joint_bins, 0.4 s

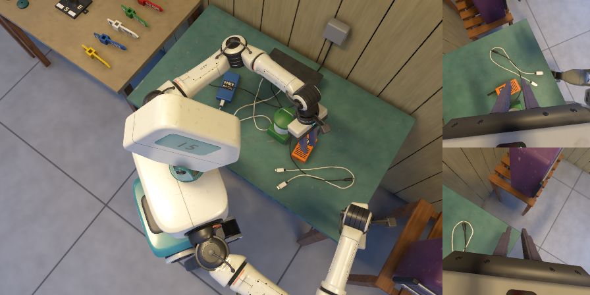R joints 93 60 -82 106 -105 95 77, 515 -349 919, 28 -18 -94, -55 -83 0, 28. L joints 96 19 -77 90 -85 87 0, 480 -23 968, 10 -29 -95, -95 -31 0, 28. Torso joints 277. Base. Camera 80 -297 2095, 10 32 -94, 93 -37 -3

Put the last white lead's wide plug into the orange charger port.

128 128 128 128 128 128 128 55 119 120 128 116 135 132 65 55 128 128 128 128
